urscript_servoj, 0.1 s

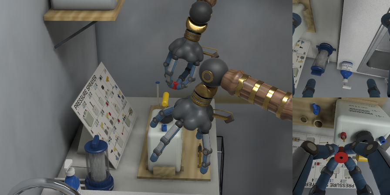R joints 4 89 -115 100 65 -56 29, 595 207 298, 25 21 -94, 16 95 26, 23, tips 0 -21 179, 21 0 179, 0 22 179, -22 0 179. L joints -49 -51 69 132 44 -81 -10, 403 543 268, 36 5 -93, -91 23 -34, 195, tips 0 110 179, 110 0 179, 0 -110 179, -110 0 179. Torso joints 637. Base. Camera -191 1672 1084, 47 -76 -45, -86 -52 -3
servoj([0.0631, 1.5614, -2.0137, 1.7465, 1.1292, -0.9772, 0.5059]) # right
rq_move(224) # right
set_thumb([0.000, -0.021, 0.179]) # right
set_index([0.021, 0.000, 0.179]) # right
set_middle([0.000, 0.022, 0.179]) # right
set_ring([-0.022, 0.000, 0.179]) # right
servoj([-0.8468, -0.8836, 1.2062, 2.3009, 0.7654, -1.4179, -0.1722]) # left
rq_move(0) # left
set_thumb([0.000, 0.110, 0.179]) # left
set_index([0.110, 0.000, 0.179]) # left
set_middle([0.000, -0.110, 0.179]) # left
set_ring([-0.110, 0.000, 0.179]) # left
set_torso([0.637])
set_base([0.000, 0.000, 0.0000])

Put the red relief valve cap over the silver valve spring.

servoj([-0.0205, 1.5555, -1.9794, 1.5569, 1.3789, -1.0365, 0.3062]) # right
rq_move(244) # right
set_thumb([0.000, -0.010, 0.173]) # right
set_index([0.007, 0.000, 0.172]) # right
set_middle([0.000, 0.005, 0.171]) # right
set_ring([-0.008, 0.000, 0.171]) # right
servoj([-0.8475, -0.8842, 1.2081, 2.3046, 0.7666, -1.4210, -0.1702]) # left
set_torso([0.636])
set_base([0.000, 0.000, -0.0002])
